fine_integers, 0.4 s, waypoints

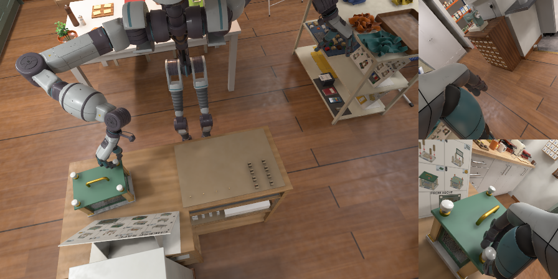R 612 -373 183, 0 0 -100, 55 -84 0, 19, tips 13 38 153, 34 75 153, 9 80 154. L 267 740 409, 0 1 -100, -38 -92 -1, 119, tips 22 14 152, 30 -130 154, 6 -130 154. Base. Camera 1173 58 1210, -52 3 -86, 12 99 -4
61181,-37346,18286,-30094,-8972,66,1878,1316,3827,15251,3369,7487,15338,928,8002,15424,26744,73968,40883,-30727,6066,88,11900,2153,1360,15192,2990,-12960,15360,580,-13013,15448,0,0,0

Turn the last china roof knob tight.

61100,-37483,21291,-30031,-8938,185,2533,1507,3322,15261,3401,8070,15355,969,8449,15434,26712,73938,40942,-30723,6065,84,11900,2153,1360,15192,2990,-12960,15360,580,-13013,15448,-7,-5,3
